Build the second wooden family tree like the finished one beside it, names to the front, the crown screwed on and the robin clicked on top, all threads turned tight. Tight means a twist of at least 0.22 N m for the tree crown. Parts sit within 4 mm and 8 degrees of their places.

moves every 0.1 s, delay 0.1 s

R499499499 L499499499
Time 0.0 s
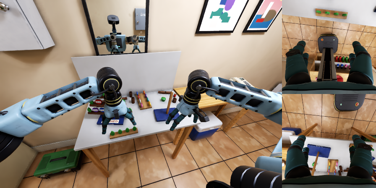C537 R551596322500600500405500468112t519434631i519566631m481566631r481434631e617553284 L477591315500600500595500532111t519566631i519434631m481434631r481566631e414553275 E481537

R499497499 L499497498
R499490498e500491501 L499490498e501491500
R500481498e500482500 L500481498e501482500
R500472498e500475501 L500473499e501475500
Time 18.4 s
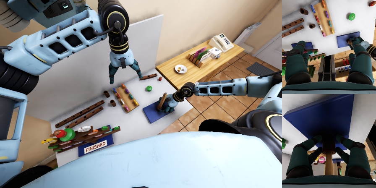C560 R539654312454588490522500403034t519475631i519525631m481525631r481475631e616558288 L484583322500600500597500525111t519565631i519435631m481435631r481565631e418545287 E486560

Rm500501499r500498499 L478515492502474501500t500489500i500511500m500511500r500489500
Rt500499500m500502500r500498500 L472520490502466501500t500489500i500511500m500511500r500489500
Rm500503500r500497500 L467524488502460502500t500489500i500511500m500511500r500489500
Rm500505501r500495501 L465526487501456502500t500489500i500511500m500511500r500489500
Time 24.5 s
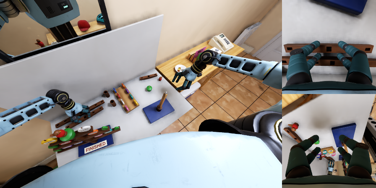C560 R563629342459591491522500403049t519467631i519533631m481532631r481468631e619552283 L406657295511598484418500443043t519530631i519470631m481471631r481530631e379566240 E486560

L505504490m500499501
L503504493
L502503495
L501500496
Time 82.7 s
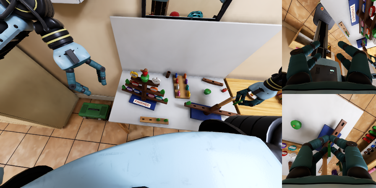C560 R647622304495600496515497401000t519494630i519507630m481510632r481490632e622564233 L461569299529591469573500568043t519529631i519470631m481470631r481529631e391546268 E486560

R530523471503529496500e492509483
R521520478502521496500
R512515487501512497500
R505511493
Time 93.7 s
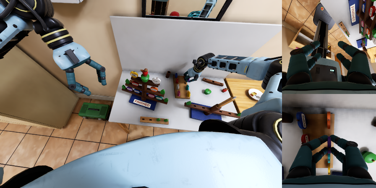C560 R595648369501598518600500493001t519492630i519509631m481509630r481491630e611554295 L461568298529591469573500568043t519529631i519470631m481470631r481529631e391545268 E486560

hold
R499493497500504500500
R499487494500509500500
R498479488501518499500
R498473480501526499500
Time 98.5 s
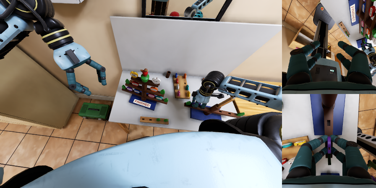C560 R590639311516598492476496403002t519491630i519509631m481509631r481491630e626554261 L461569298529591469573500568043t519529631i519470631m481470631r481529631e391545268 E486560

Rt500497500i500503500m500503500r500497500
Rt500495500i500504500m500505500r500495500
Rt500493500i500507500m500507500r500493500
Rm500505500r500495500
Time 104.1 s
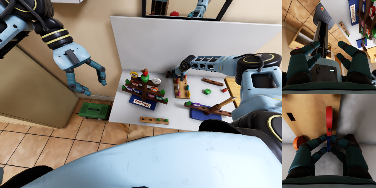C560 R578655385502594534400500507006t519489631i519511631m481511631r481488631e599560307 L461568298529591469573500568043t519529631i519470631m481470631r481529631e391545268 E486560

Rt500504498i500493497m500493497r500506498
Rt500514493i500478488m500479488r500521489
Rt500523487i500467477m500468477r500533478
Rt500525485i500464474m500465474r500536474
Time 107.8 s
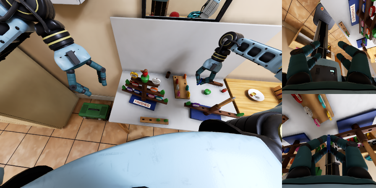C560 R593614336485594468591500459001t519491630i519508630m481508630r481490630e621550280 L461569298529591469573500568043t519529631i519470631m481470631r481529631e391546268 E486560

R511499474499452500500
R511499474499453500500
R511500474500453500500e506505483
R509505473500453500500e506506479
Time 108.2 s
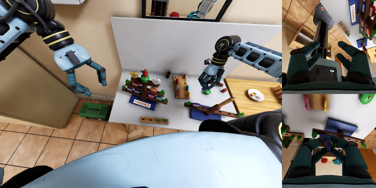C560 R598614327506593465598500518001t519491630i519508630m481508630r481490630e623551275 L461569298529591469573500568043t519529631i519470631m481470631r481529631e391546268 E486560

R507510472499452501500e507508475 Le499498501
R506516470499452501500
R504521470499453501500
R503525470500457500500
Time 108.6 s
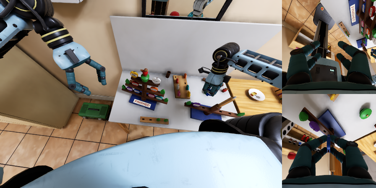C560 R602618317525593474570501571001t519491630i519508630m481508630r481490630e626552264 L461568298529591469573500568043t519529631i519470631m481470631r481529631e391545268 E486560

R502526473500462500500
R501524479500470501500e502502476
R501521485500478501500
R500516491500488501500
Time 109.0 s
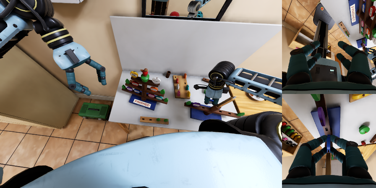C560 R603627309533593488532501595001t519491630i519508630m481508630r481490630e627553255 L461568299529591469573500568043t519529631i519470631m481470631r481529631e391545268 E486560

R500511495500495500500
hold
hold
hold
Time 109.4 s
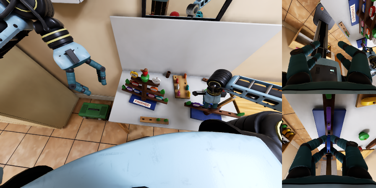C560 R603631308534594490525501597001t519491630i519508630m481508630r481490630e627553255 L461568299529591469573500568043t519529631i519470631m481470631r481529631e391545268 E486560

hold
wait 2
R500502499
R500504499
R500508499
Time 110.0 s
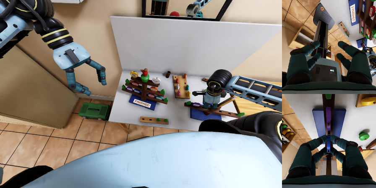C560 R603632308534594490525501597001t519491630i519508630m481508630r481490630e627553255 L461568299529591469573500568043t519529631i519470631m481470631r481529631e391545268 E486560

R499509499
R499510499
R499509499t500522488
R500507499
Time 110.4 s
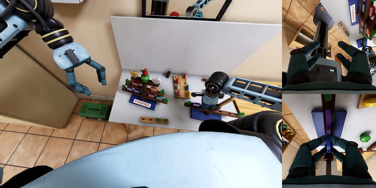C560 R603635308534594490525501597001t519491630i519508630m481508630r481490630e627553257 L461568299529591469573500568043t519529631i519470631m481470631r481529631e391545268 E486560

R500504499
R499502499
hold
hold
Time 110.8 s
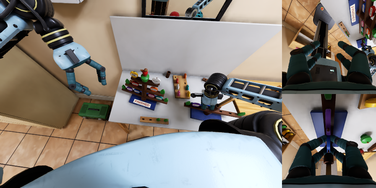C560 R603637308534593490525501597001t519491630i519508630m481508630r481490630e626553258 L461568299529591469573500568043t519529631i519470631m481470631r481529631e391545268 E486560

hold
hold
hold
hold
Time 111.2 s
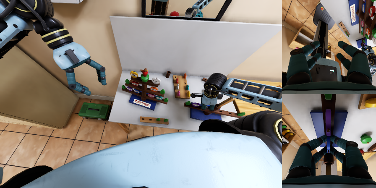C560 R603637308534593490525501597001t519491630i519508630m481508630r481490630e626553258 L461568299529591469573500568043t519529631i519470631m481470631r481529631e391545268 E486560

hold
hold
hold
hold
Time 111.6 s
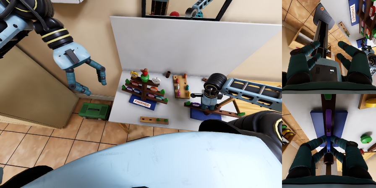C560 R603637308534593490525501597001t519491630i519508630m481508630r481490630e626553258 L461568299529591469573500568043t519529631i519470631m481470631r481529631e391545268 E486560

hold
R499500499
R499501499
R499502499
R499502499t500517492i500472483m500473483r500529482
Rt500506497i500490495m500490495r500511495
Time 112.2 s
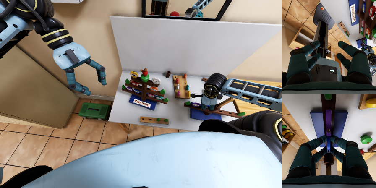C560 R603638308534593490525501597001t519491630i519508630m481508630r481490630e626553259 L461568299529591469573500568043t519529631i519470631m481470631r481529631e391545268 E486560

Rt500499500i500501500m500501500r500499500
Rt500497500i500503500m500503500r500497500
Rt500495500i500504500m500504500r500495500
R499499499
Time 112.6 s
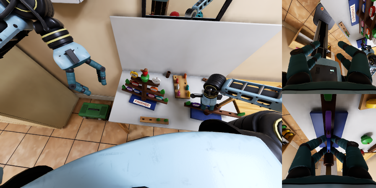C560 R603638308534593490525501597006t519488630i519511631m481510631r481488630e626553259 L461568299529591469573500568043t519529631i519470631m481470631r481529631e391545268 E486560

Rt500498500i500504500m500504500
Rt500499500i500504500m500504500r500498500
Rt500498500m500504500
R499496499t500498501i500503500r500498500
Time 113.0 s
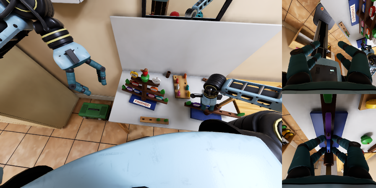C560 R603638308534594490525501597014t519485630i519515631m481515631r481484630e626553259 L461568298529591469573500568043t519529631i519470631m481470631r481529631e391545268 E486560

R499491499
R499484499t500499501r500499501
R499478499m500501500
R496472503500505500500t500499500
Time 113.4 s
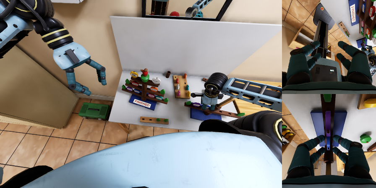C560 R603634308534594490525501597019t519483631i519517631m481517631r481483631e627552256 L461568298529591469573500568043t519529631i519470631m481470631r481529631e391545268 E486560

R492470508501510501500r500499500e500503502
R486473516501519502500e498503519
R481480523501526503500e496501532
R476490530502534503500
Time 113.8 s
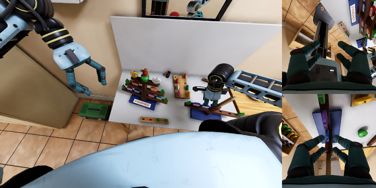C560 R600626311531594488536501593019t519482631i519518631m481518631r481482631e626553258 L461568299529591469573500568043t519529631i519470631m481470631r481529631e391545268 E486560

R472499535503539503500
R469509537504542503500
R469517537505543503500
R469525535506543503500
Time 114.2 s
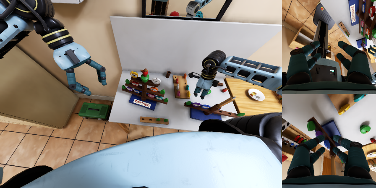C560 R589625324518596477578500562020t519482631i519518631m481518631r481482631e621551278 L461569298529591469573500568043t519529631i519470631m481470631r481529631e391545268 E486560

R470530532507542503500
R473533528507539502500
R477534524507534501500
R482531518506527501500e486503521
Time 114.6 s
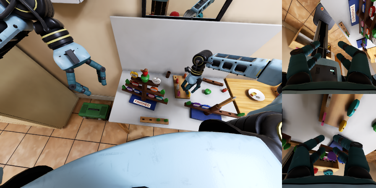C560 R579636336504598478599500516020t519482631i519518631m481518631r481482631e615552290 L461569298529591469573500568043t519529631i519470631m481470631r481529631e391545268 E486560

R487526512504519501500e488504516
R492518507503511500500
R496512502502505500500
hold
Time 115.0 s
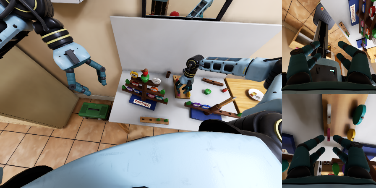C560 R574645341499598481600500494020t519482631i519518631m481518631r481482631e612553294 L461569298529591469573500568043t519529631i519470631m481470631r481529631e391545268 E486560

R500502498
hold
hold
hold
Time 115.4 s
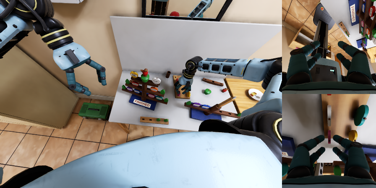C560 R574646341499598483600500492020t519482631i519518631m481518631r481482631e612554295 L461569298529591469573500568043t519529631i519470631m481470631r481529631e391545268 E486560

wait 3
R500501499
R500504499
R500510499
R499514500
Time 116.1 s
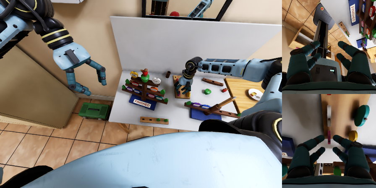C560 R574648341499598483600500492020t519482631i519518631m481518631r481482631e612554295 L461569298529591469573500568043t519529631i519470631m481470631r481529631e391545268 E486560

R500516499
R500516499
R500513499
R500509499
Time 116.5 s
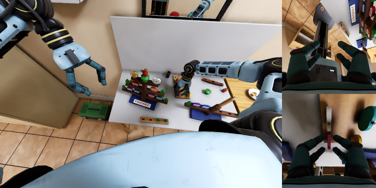C560 R574654341499598483600500492020t519482631i519518631m481518631r481482631e609556297 L461569298529591469573500568043t519529631i519470631m481470631r481529631e391545268 E486560

R500504499
hold
hold
Rt500505500i500496500m500496500r500505500
hold
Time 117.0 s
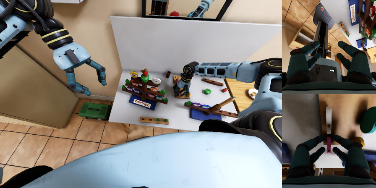C560 R574655341499598483600500492019t519482631i519518631m481518631r481482631e609557298 L461569298529591469573500568043t519529631i519470631m481470631r481529631e391545268 E486560

Rt500505500i500496500r500505500
Rt500505500i500496500m500496500r500505500
Rt500505500i500496500m500496500r500505500
Rt500505500i500496500m500496500r500505500
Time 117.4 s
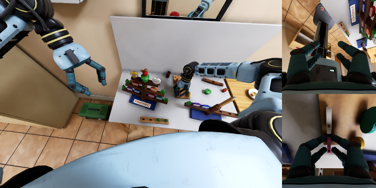C560 R574655341499599483600500492008t519489631i519513631m481513631r481488631e609557298 L461569298529591469573500568043t519529631i519470631m481470631r481529631e391545268 E486560

Rt500503500i500498500m500496500r500505500
Rt500505498i500493497m500493497r500507497
Rt500514492i500477488m500479489r500522488
Rt500523486i500466477m500467478r500533477
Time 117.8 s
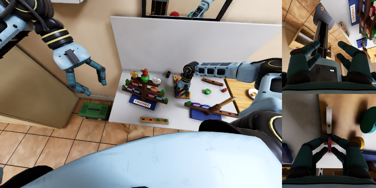C560 R574655341499599483600500492003t519492631i519511631m481510631r481491631e609557298 L461569298529591469573500568043t519529631i519470631m481470631r481529631e391545268 E486560

Rt500524484i500463473m500464474r500535473
R499496499t500523485i500464474r500534474
R499492499m500465475
R500485499t500522486r500534475
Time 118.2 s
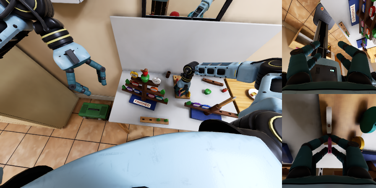C560 R574655341499599483600500492001t519493630i519510630m481510630r481492630e609557297 L461569298529591469573500568043t519529631i519470631m481470631r481529631e391545268 E486560

R500482499
R499482499
R500487499
R500492499
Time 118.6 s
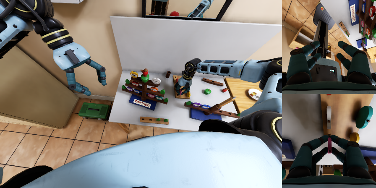C560 R574649341499599483600500492001t519493630i519510630m481510630r481492630e611555296 L461569298529591469573500568043t519529631i519470631m481470631r481529631e391545268 E486560

hold
hold
hold
R504495497500503500500
R509490494500507500500
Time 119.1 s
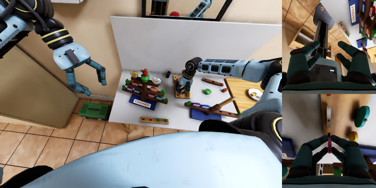C560 R575648341499599483600500492001t519493630i519510630m481510630r481492630e611555295 L461569298529591469573500568043t519529631i519470631m481470631r481529631e391545268 E486560

R519482490500512500500
R528476487500517501500
R538470483500524501500
R545469481499529501500
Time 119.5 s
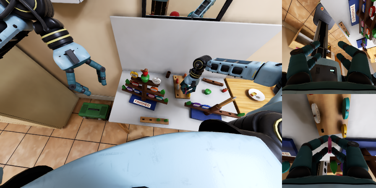C560 R582641338495599484597501476001t519493630i519510630m481510630r481492630e617553288 L461569298529591469573500568043t519529631i519470631m481470631r481529631e391545268 E486560

R551471480498532500500
R555476480497534500500
R559482480497537500500
R560487479496538500500e507503463
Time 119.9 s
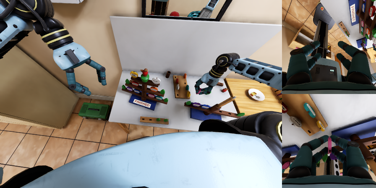C560 R601631331488598485579501439001t519493630i519510630m481510630r481492630e624552271 L461569298529591469573500568043t519529631i519470631m481470631r481529631e391545268 E486560

R559490475496540499500e505506463
R554491470497541499500
R545492463498542498500
R536493456499542498500
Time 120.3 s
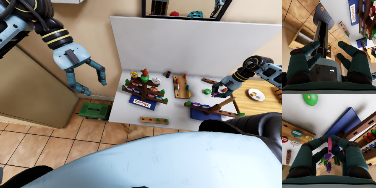C560 R623628321481598491533498406001t519493630i519510630m481510630r481492630e626554251 L461569298529591469573500568043t519529631i519470631m481470631r481529631e391545268 E486560

R523497453499540497500e494503446
R512502454500537497500
R503508462500529497500
R498510472500521498500t500522487m500465474
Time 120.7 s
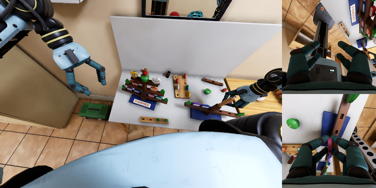C560 R630628305482598500487498401001t519493630i519510630m481510630r481492630e624554233 L461568299529591469573500568043t519529631i519470631m481470631r481529631e391545268 E486560

R497511484500512499500
R497509493
hold
R499501498
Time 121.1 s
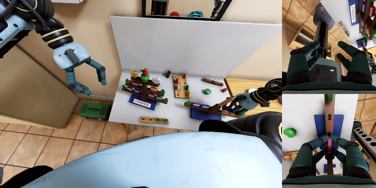C560 R629631301483599502476498403001t519493630i519510630m481510630r481492630e622554229 L461568299529591469573500568043t519529631i519470631m481470631r481529631e391545268 E486560

hold
hold
hold
hold
hold
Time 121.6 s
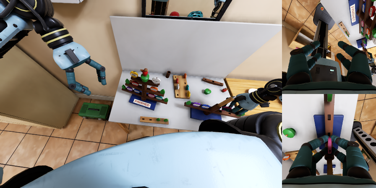C560 R629631301483599502476498403001t519493630i519510630m481510630r481492630e622554229 L461568299529591469573500568043t519529631i519470631m481470631r481529631e391545268 E486560

hold
R500502499
R500505498
R500508498
R500510499e500505501
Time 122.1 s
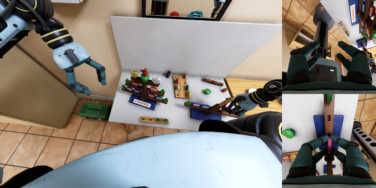C560 R629633301483598502476498403001t519493630i519510630m481510630r481492630e622554229 L461568299529591469573500568043t519529631i519470631m481470631r481529631e391545268 E486560

R500511499
R500510499
R499507498
R499504499
